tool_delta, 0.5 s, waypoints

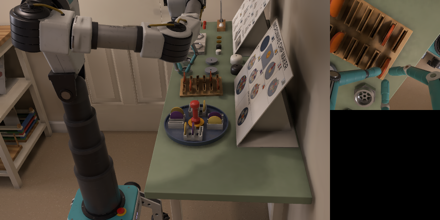R 3 751 1361, 0 100 0, -100 0 7, 16, tips 0 -15 200, 12 7 199, -12 8 200. Base. Camera 1680, -5 57 82, 100 9 0

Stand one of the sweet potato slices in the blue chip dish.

R500500515500500500499t500502500i499500500m500499500 B500500500
